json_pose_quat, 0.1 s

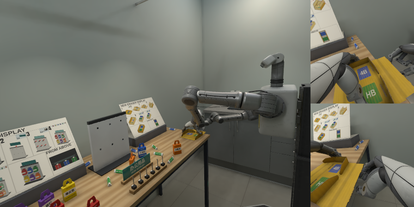R 645 -165 -19, 2 69 -72, 100 -3 0, 25, tips 15 30 134, 25 72 135, 7 72 135, -11 43 71. L 646 -41 21, -6 -33 -94, -100 2 5, 104, tips 6 40 114, 25 -126 125, 7 -124 132, -12 -125 125. Base. Camera 5 1235 553, 62 -76 -17, -78 -62 -7
{"right": {"position": [0.645, -0.165, -0.019], "rotation": [0.261, -0.664, -0.647, -0.268], "gripper": 0.025, "thumb": [0.015, 0.030, 0.134], "index": [0.025, 0.072, 0.135], "middle": [0.007, 0.072, 0.135], "ring": [-0.011, 0.043, 0.071]}, "left": {"position": [0.646, -0.041, 0.021], "rotation": [0.139, 0.692, -0.701, 0.101], "gripper": 0.104, "thumb": [0.006, 0.040, 0.114], "index": [0.025, -0.126, 0.125], "middle": [0.007, -0.124, 0.132], "ring": [-0.012, -0.125, 0.125]}, "base": [0.000, 0.000, 0.000]}

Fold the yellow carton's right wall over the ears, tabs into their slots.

{"right": {"position": [0.640, -0.164, -0.008], "rotation": [0.261, -0.667, -0.644, -0.269], "gripper": 0.026, "thumb": [0.015, 0.030, 0.135]}, "left": {"position": [0.645, -0.041, 0.015], "rotation": [0.133, 0.690, -0.702, 0.110], "thumb": [0.006, 0.034, 0.118], "index": [0.025, -0.127, 0.125], "middle": [0.007, -0.113, 0.135], "ring": [-0.012, -0.123, 0.125]}}
